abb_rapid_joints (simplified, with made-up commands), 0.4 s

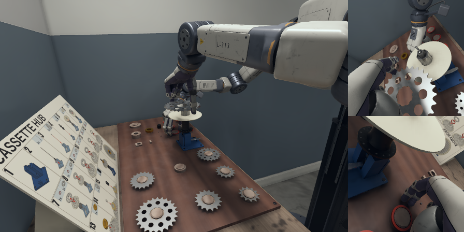R joints 39 24 -45 81 57 -61 -23, 599 -85 849, 1 1 -100, 57 82 1, 54, tips 15 12 124, 24 81 125, 7 82 125, -10 40 66, -21 39 59. L joints 71 52 -70 108 85 -61 -4, 531 136 1041, -2 -3 -100, -54 84 -1, 96, tips 15 5 124, 25 -134 107, 5 -120 122, -10 -40 66, -22 -39 59. Torso joints 756. Base. Camera 488 693 1210, 13 -93 -34, -99 -13 -5
T_ROB_R: MoveAbsJ [39.4,24.4,-44.8,81.0,56.6,-61.4,-23.2], v10, fine, tool0;
T_ROB_R: g_MoveTo 54.1;
T_ROB_R: Set_thumb [15.1,12.5,124.4];
T_ROB_R: Set_index [24.2,81.5,125.5];
T_ROB_R: Set_middle [6.6,81.6,125.3];
T_ROB_R: Set_ring [-9.7,40.3,65.7];
T_ROB_R: Set_little [-21.3,38.9,59.4];
T_ROB_L: MoveAbsJ [71.2,51.7,-69.8,108.0,84.6,-61.0,-3.8], v10, fine, tool0;
T_ROB_L: g_MoveTo 96.0;
T_ROB_L: Set_thumb [15.1,5.4,123.9];
T_ROB_L: Set_index [24.7,-134.3,107.0];
T_ROB_L: Set_middle [4.6,-120.5,122.1];
T_ROB_L: Set_ring [-9.8,-40.3,65.7];
T_ROB_L: Set_little [-21.6,-39.4,59.4];
Set_torso [756.1];
Set_base [0.0,0.0,0.0];

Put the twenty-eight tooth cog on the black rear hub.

T_ROB_R: MoveAbsJ [39.4,24.5,-44.7,81.3,56.5,-61.6,-23.0], v10, fine, tool0;
T_ROB_R: Set_thumb [15.0,12.0,123.7];
T_ROB_R: Set_index [24.2,81.6,125.6];
T_ROB_R: Set_middle [6.6,81.5,125.0];
T_ROB_R: Set_ring [-9.8,40.3,65.5];
T_ROB_R: Set_little [-21.0,39.0,59.0];
T_ROB_L: MoveAbsJ [76.4,40.2,-73.6,108.7,74.8,-62.6,14.6], v300, fine, tool0;
T_ROB_L: Set_thumb [13.7,-5.5,125.1];
T_ROB_L: Set_index [24.9,-136.3,105.1];
T_ROB_L: Set_middle [5.4,-104.4,126.3];
T_ROB_L: Set_ring [-9.9,-40.3,65.3];
T_ROB_L: Set_little [-21.4,-39.4,58.9];
Set_torso [754.7];
Set_base [0.0,-0.1,0.0];
